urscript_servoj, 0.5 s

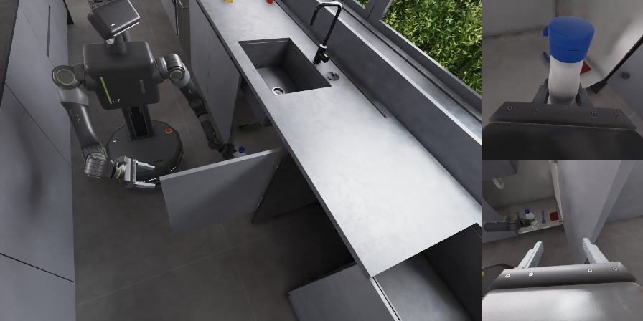R joints 46 2 90 59 -98 -41, 595 14 749, 12 83 -54, 99 -16 -1, 80. L joints -13 24 82 -43 -48 92, 379 570 372, 45 75 -49, 86 -51 1, 45. Torso joints 405. Camera 1185 46 1675, -49 33 -81, 37 92 15
servoj([0.8013, 0.0262, 1.5793, 1.0288, -1.7144, -0.7110]) # right
rq_move(69) # right
servoj([-0.2264, 0.4158, 1.4389, -0.7518, -0.8411, 1.6029]) # left
rq_move(150) # left
set_torso([0.405])

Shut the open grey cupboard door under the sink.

servoj([0.7996, 0.0283, 1.5800, 1.0314, -1.7134, -0.7119]) # right
servoj([-0.1615, 0.5655, 1.1172, -0.7246, -0.6906, 1.8074]) # left
rq_move(164) # left
